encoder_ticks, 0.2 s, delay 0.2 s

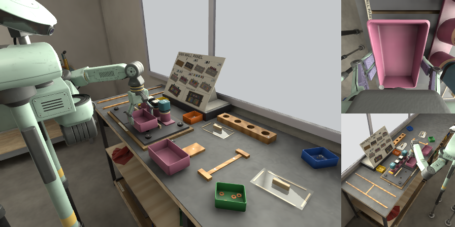R joints -90 103 69 134 66 95 43, 524 106 77, 0 0 -100, 100 -2 0, 97. Torso joints 583. Base. Camera 163 -751 514, 48 77 -42, 83 -55 -7
1024,3221,2833,3574,2800,3133,2540,97,583,0,0,2048

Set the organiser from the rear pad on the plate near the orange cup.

1024,3216,2842,3578,2809,3128,2538,92,583,0,0,2048
